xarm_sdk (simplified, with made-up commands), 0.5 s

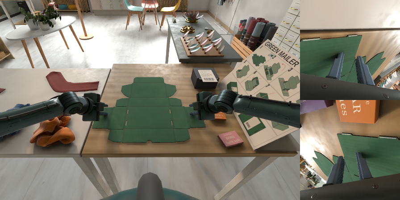R 584 -198 27, 56 27 -78, -81 -1 -59, 27. L 583 210 26, 58 -26 -77, 80 2 60, 27. Base. Head 0 43. Camera 110 0 528, 73 0 -68, 0 -100 0
right.set_servo_cartesian([584.4, -198.1, 26.6, -143.1, 12.1, -80.2])
right.set_gripper_position(208)
left.set_servo_cartesian([582.5, 210.2, 25.9, 142.1, 12.7, 81.9])
left.set_gripper_position(211)
base.move(0.0, 0.0, 0.0)
head.move(0.0, 43.1)

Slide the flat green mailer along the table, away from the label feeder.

right.set_servo_cartesian([493.6, -200.1, 17.9, -144.7, 12.3, -81.0])
right.set_gripper_position(229)
left.set_servo_cartesian([493.8, 208.4, 14.0, 144.1, 12.4, 81.8])
left.set_gripper_position(235)
base.move(0.1, -0.1, 0.0)
